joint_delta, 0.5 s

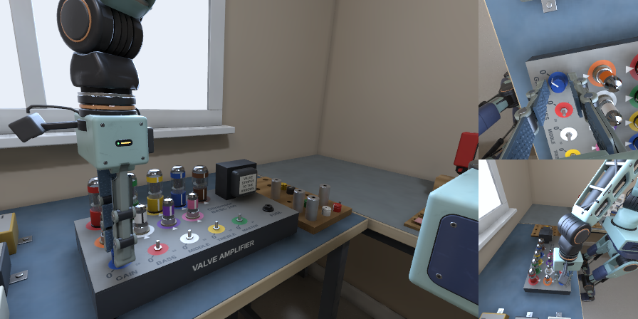R joints -47 41 -9 104 11 36 116, 400 321 89, -1 1 -100, 99 10 -1, 33. Torso joints 388. Base. Camera 51 382 297, 76 -60 -24, -61 -79 5

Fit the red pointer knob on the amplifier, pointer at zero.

R548413494586487500426500 B500500500
